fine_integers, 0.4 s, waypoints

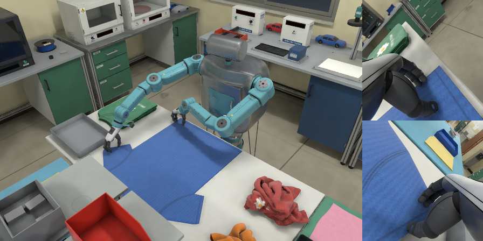R 733 -335 16, 0 0 -100, 100 0 0, 45, tips 15 17 124, 21 76 125, 4 76 125. L 296 -216 18, 0 0 -100, 0 100 0, 45, tips 15 -17 124, 21 -77 125, 4 -77 125. Base. Camera 1381 909 1204, -56 -57 -60, -69 72 -4
73290,-33505,1560,22223,22167,37,4453,1533,1680,12405,2104,7626,12523,419,7641,12499,29629,-21555,1819,50,31409,-20,4455,1542,-1733,12408,2105,-7710,12533,419,-7665,12509,0,0,0

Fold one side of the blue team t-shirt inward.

73252,-33494,1185,22256,22133,-10,4566,1536,1678,12458,2105,7689,12556,417,7670,12515,29629,-21555,1619,59,31414,-24,4390,1514,-1785,12401,2102,-7738,12541,416,-7659,12513,28,48,1
